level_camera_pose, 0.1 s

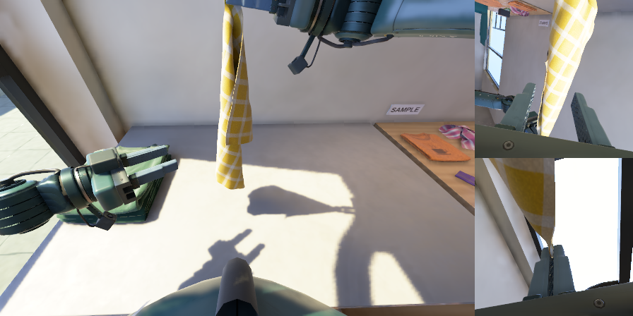R -5 -2 401, -99 -12 10, -10 -1 -99, 2. L -145 243 275, 79 9 60, -61 0 80, 46. Base. Head 0 41. Camera 1338, 0 66 75, 100 0 0
R499499350401488510490499401002 L464561319579509560439500580046 B500500500 E500500

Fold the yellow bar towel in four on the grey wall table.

R499499350401488510490499401003
